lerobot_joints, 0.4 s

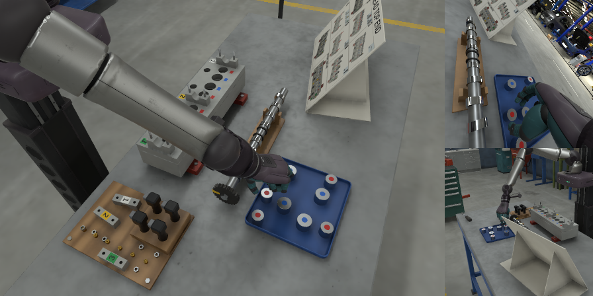R joints 30 75 36 79 2 15 -72, 640 32 921, 0 0 -100, 68 73 0, 42, tips 15 18 124, 24 76 125, 6 76 125, -10 40 66, -22 39 60. Torso joints 876. Base. Camera 764 -381 1568, -32 56 -76, 89 45 -5
{"j1.pos": 29.7, "j2.pos": 75.0, "j3.pos": 35.5, "j4.pos": 79.0, "j5.pos": 1.8, "j6.pos": 15.3, "j7.pos": -72.2, "grip.pos": 44, "thumb_x.pos": 15.2, "thumb_y.pos": 18.3, "thumb_z.pos": 124.0, "index_x.pos": 23.5, "index_y.pos": 75.7, "index_z.pos": 125.2, "middle_x.pos": 6.5, "middle_y.pos": 75.8, "middle_z.pos": 124.9, "ring_x.pos": -10.1, "ring_y.pos": 39.9, "ring_z.pos": 66.3, "little_x.pos": -21.6, "little_y.pos": 39.3, "little_z.pos": 60.1, "t1.pos": 875.9, "forward.pos": 0.0, "left.pos": 0.0, "turn_left.pos": 0.0}

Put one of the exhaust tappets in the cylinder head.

{"j1.pos": 29.3, "j2.pos": 78.7, "j3.pos": 35.4, "j4.pos": 76.9, "j5.pos": 0.9, "j6.pos": 13.8, "j7.pos": -73.3, "grip.pos": 45, "thumb_x.pos": 15.3, "thumb_y.pos": 18.0, "thumb_z.pos": 124.0, "index_x.pos": 23.4, "index_y.pos": 75.9, "index_z.pos": 125.2, "middle_x.pos": 6.5, "middle_y.pos": 76.0, "middle_z.pos": 124.9, "ring_x.pos": -10.2, "ring_y.pos": 40.0, "ring_z.pos": 65.4, "little_x.pos": -20.6, "little_y.pos": 39.5, "little_z.pos": 59.7, "t1.pos": 876.0, "forward.pos": 0.0, "left.pos": -0.1, "turn_left.pos": 0.0}
